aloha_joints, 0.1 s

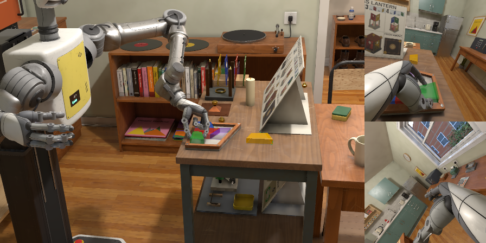R joints -30 33 81 139 -88 61 -102, 297 -466 344, 83 55 -10, 55 -84 -3, 104, tips 9 -10 133, 25 112 135, 7 113 135, -11 113 131. L joints 71 66 -89 133 -164 50 -39, 520 96 39, 13 -67 -73, -98 -20 0, 23, tips 14 -24 134, 16 -77 136, 7 -49 67, -11 -46 60. Torso joints 704. Base. Camera 820 -1453 827, -20 88 -42, 98 20 -5
[1.247, 1.149, -1.548, 2.313, -2.858, 0.867, -0.678, 0.22, 0.014, -0.024, 0.134, 0.016, -0.077, 0.136, 0.007, -0.049, 0.067, -0.011, -0.046, 0.060, -0.532, 0.577, 1.409, 2.424, -1.531, 1.072, -1.782, 1.00, 0.009, -0.010, 0.133, 0.025, 0.112, 0.135, 0.007, 0.113, 0.135, -0.011, 0.113, 0.131, 0.704, 0.000, 0.000, 0.000]

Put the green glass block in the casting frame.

[1.213, 1.148, -1.517, 2.308, -2.855, 0.867, -0.702, 0.09, 0.014, -0.025, 0.133, 0.016, -0.074, 0.135, 0.007, -0.049, 0.068, -0.011, -0.046, 0.060, -0.531, 0.572, 1.406, 2.425, -1.532, 1.071, -1.788, 1.00, 0.009, -0.010, 0.133, 0.025, 0.112, 0.135, 0.007, 0.113, 0.135, -0.011, 0.113, 0.131, 0.706, 0.000, 0.000, 0.000]
